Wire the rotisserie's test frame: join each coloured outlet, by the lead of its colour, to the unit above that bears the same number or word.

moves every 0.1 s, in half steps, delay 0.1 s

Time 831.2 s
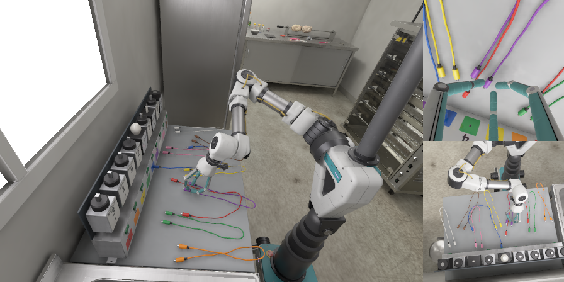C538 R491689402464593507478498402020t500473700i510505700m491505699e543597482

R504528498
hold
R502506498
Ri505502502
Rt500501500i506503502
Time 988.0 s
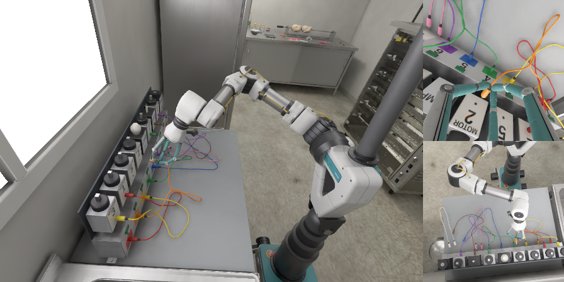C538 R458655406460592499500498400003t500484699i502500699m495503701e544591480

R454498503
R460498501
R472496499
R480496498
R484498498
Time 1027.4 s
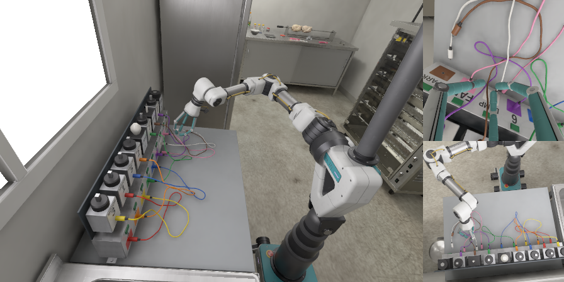C538 R470672485460592500496498400019t500474699i509506700m490506700e583609517

R505514630502484498500e532510513
R488530624502484498500e502510502
R472544610500484498500e481508494
R467546584502488498500
R470536558502490500500
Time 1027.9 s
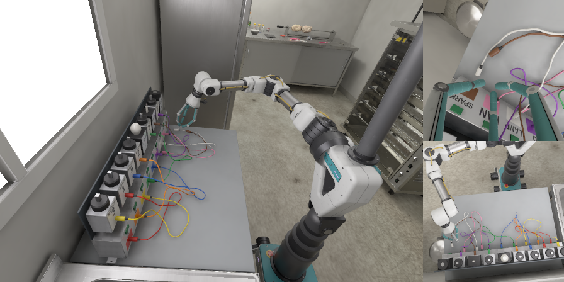C538 R468679511463593494509498400019t500474699i509506700m490506700e589611520

R483518532
R493506513
hold
hold
hold
R504522498500498500500
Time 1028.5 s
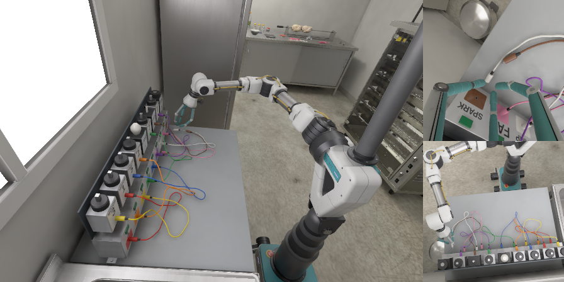C538 R465683518463593494512498401019t500474699i509506700m490506700e585612518

R504544500
R502556502500498500500
R502552502
R502538498
R504526498
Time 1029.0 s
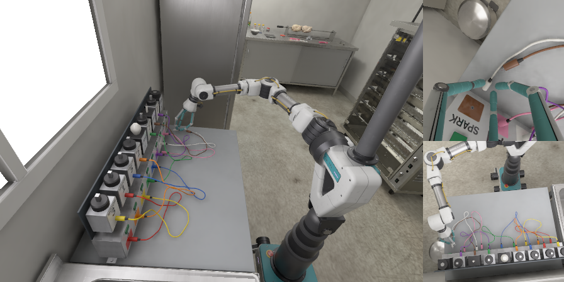C538 R465691518463593493513498401019t500474699i509506700m490506700e584614518

R504514498
hold
Ri505501502
Ri508501503
Rt500499501i509500503
Rt500502500i501499501m503498500
R502502498t500505500i498498501m505497500
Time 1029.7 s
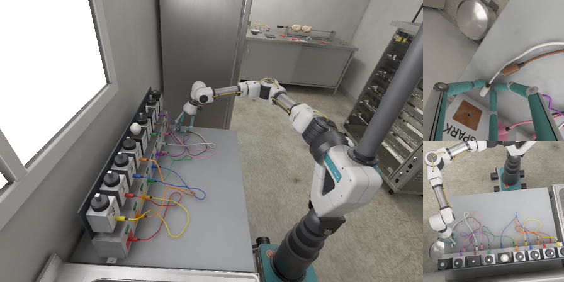C538 R465695518463593494513499401018t500474699i506505698m490506700e584615518

Rt500505500
R502502498t500505500i498498501m505497500
R502502498t500505500i498498501
Rt500505500
Rt500505500
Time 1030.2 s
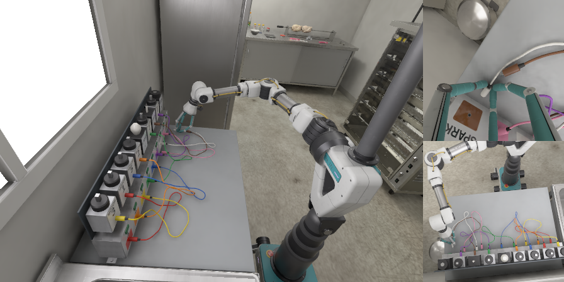C538 R465695518463593494513499401008t500480699i504502699m494502701e584615518

R502502498t500502499i497498499m507497497
Rt500505498i492495496m512494495
Rt500509496i487492493m517491492
R504498498t500510497i487493494m518491492
R506486497
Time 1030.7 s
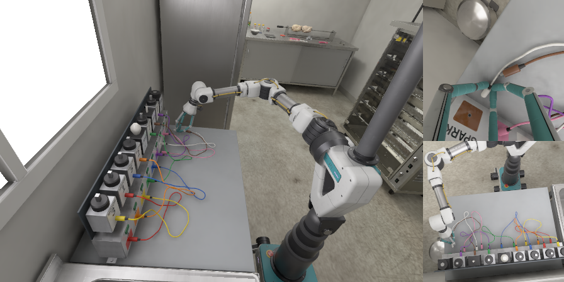C538 R465695518463593494513499401004t500483698i502499698m495503700e584615518

R512468497
R517438494500502500500t500505499i492497497m512493495
R527410489500504500500e523478507
R534392482500506500500i491497497
R541386471500508500500
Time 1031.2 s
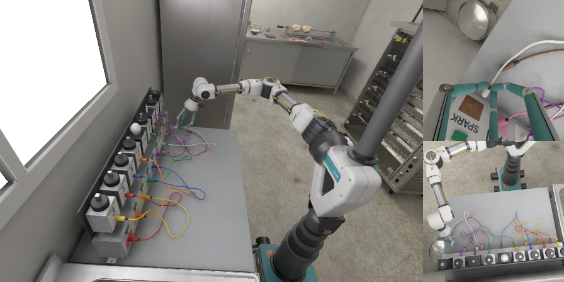C538 R467687518463593494512498401004t500483699i503499698m495503700e587614519

R545396453500510500500
R545408433500510498500
R542420411500508498500
R541430399500508498500
R536442389500506500500e504484498
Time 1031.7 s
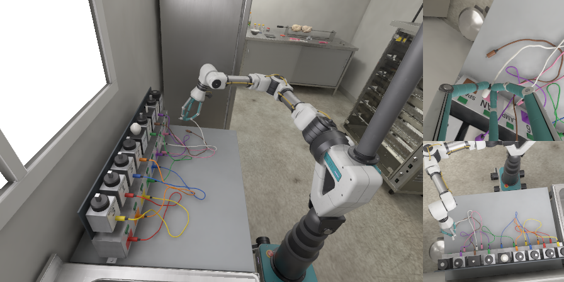C538 R476665507462593497506498400004t500483699i503499698m495503700e594610521

R529452384500506500500
R516468377
R506482373500504498500
R497492369
R493496370e443474474
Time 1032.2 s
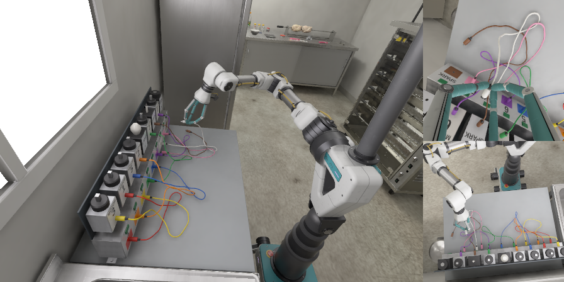C538 R481656482462593499501499400004t500483699i503499698m495503700e591606520

R491496368498502500500e440470471
R491496370e436470465
R483496371498502500500e431470459
R474496376500502502500e422474450
R455498384500500502500e419476445
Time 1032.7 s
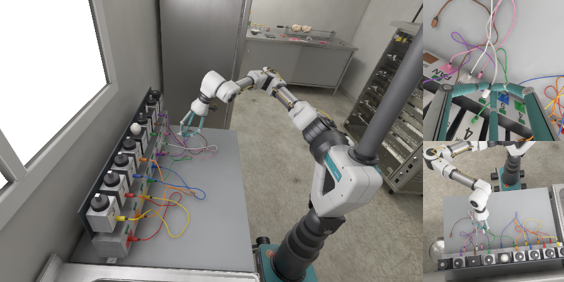C538 R479656454463593499499499400004t500483699i503499698m495503700e576599512

R438496392498498504500e416476435
R427496408
R425496426498498504500
R436496451
R453496473
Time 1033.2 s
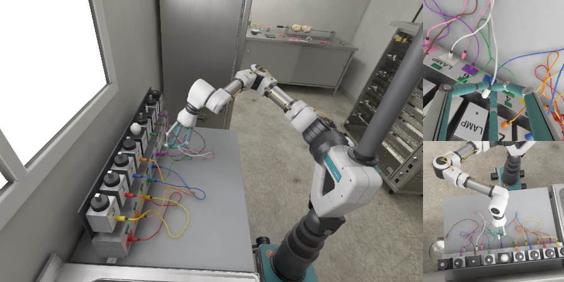C538 R465656432461592499500498400004t500483699i503499698m495503700e558594498

R475496491
hold
hold
hold
R502498498
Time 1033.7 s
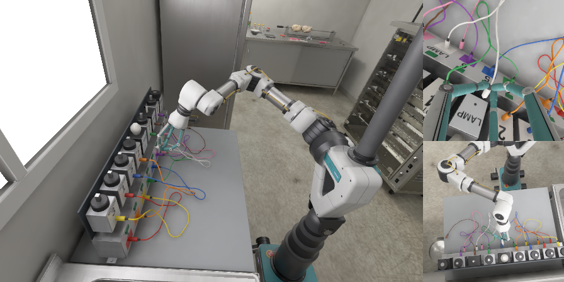C538 R459655428460592498500498400004t500483699i503499698m495503700e554594493

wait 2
R480496498502510498500t500507498i489496496m514492494
R459494497501520494500m515491493
R451494495501520494500i488496495
R457496497t500508498
R472496499
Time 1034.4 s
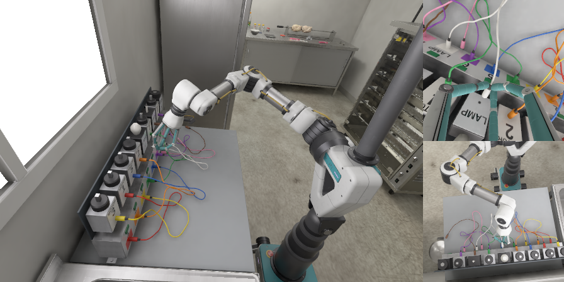C538 R453655429463593502492499400004t500483699i503499698m496503700e549593488

R480496500
R484498500500500502500e495498493
R486496498
R486496498
R484496498i487495495m515491493
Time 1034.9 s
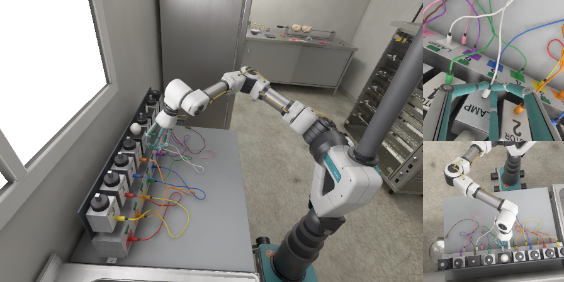C538 R448655429463593503490499401004t500484699i503499698m496503700e547592484

R478498498t500510497i485494494m517490492
R473496497t500511496i484494493m518489491
R475496497t500512496i482494492m518488490
R485498496
R500496498m515489492
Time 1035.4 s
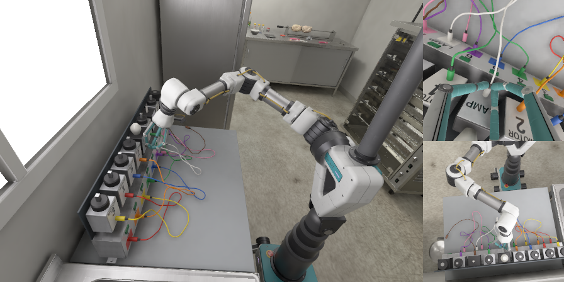C538 R445655429464593503489499401003t500483698i504498698m501503699e545593482

R510498499
R512498499
hold
Rt500508498i489498496m509489495
Rt500509498i487497495m511488494
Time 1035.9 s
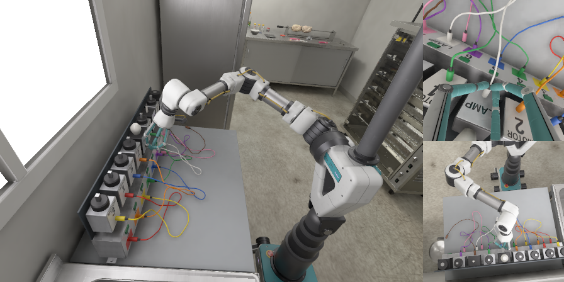C538 R446655429463593503490499401004t500483698i502497698m501505699e546593483

Rt500511497i486496494m512487493
Rt500495500i503506501m494498500
Rt500496499
Ri504506501m494498500
Rt500495500i505505501m495499500
Rt500495502i504504501
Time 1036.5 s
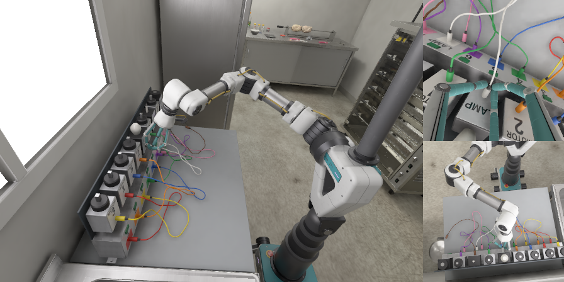C538 R446655429463593503490499401010t500479698i505502699m494504700e546593484

hold
Rt500498501m499501500
hold
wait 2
R509486495
R518472496
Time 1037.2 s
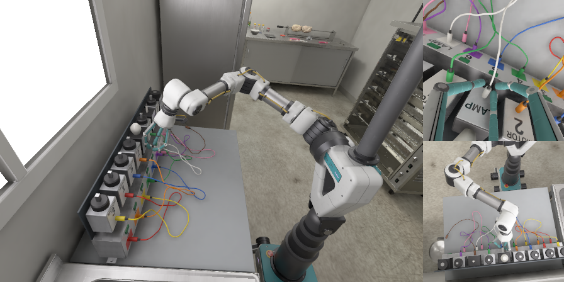C538 R447655429463593503490499401019t500473699i509505700m491506700e546593484

R537456506500502500500
R555450522500504500500
R574460548500508500500e557486558
R585478571500510500500
R589496589500514498500
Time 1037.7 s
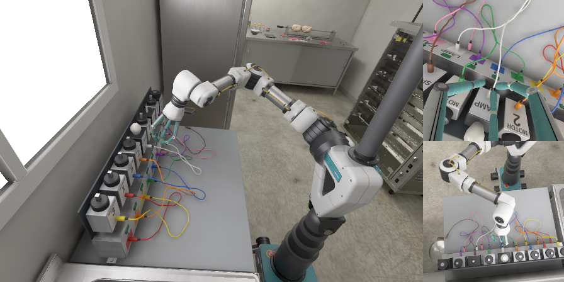C538 R457647434462593504487499401019t500473699i509506700m491506700e552590490

R584506599500514498500
R568514607500514498500
R553522615500514500500e576534564
R540528620502516500500e573534556
R532530623502516500500e570536550
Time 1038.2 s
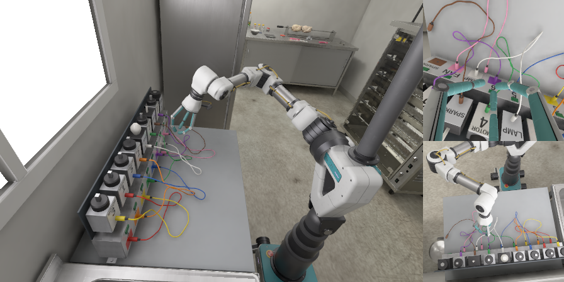C538 R472650458463593507477498403019t500473699i509506700m491506700e569595507

R528530624502514500500e563540543
R528532626500514500500e567540541
R528532626500514500500
R528530626500516500500
R528530624502516500500
